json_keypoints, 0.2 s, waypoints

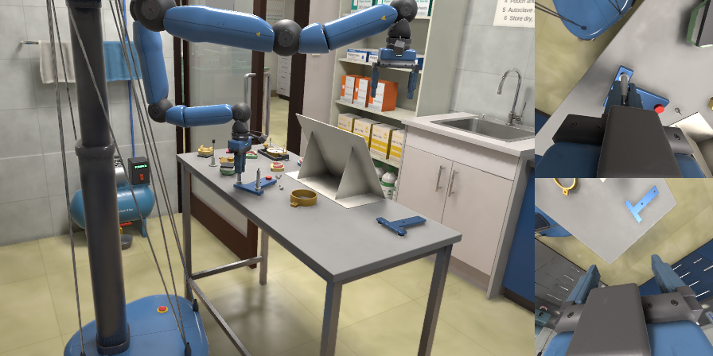R 707 -448 452, 0 0 -100, 94 -35 0, 94. L 393 37 79, 0 0 -100, 68 73 -1, 14. Base. Camera -28 -1563 648, 30 89 -34, 95 -30 4
{"right": {"points": [706.7, -447.6, 571.7, 653.5, -427.7, 451.6, 760.3, -467.5, 451.9]}, "left": {"points": [393.1, 37.4, 199.4, 404.1, 49.4, 79.3, 381.1, 24.7, 79.5]}, "base": [0.0, 0.0, 0.000]}

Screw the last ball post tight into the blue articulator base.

{"right": {"points": [706.9, -447.4, 571.7, 653.7, -427.5, 451.6, 760.5, -467.3, 451.8]}, "left": {"points": [393.5, 37.2, 198.1, 401.1, 42.5, 78.0, 384.6, 31.3, 78.1]}, "base": [0.1, 0.1, 0.000]}
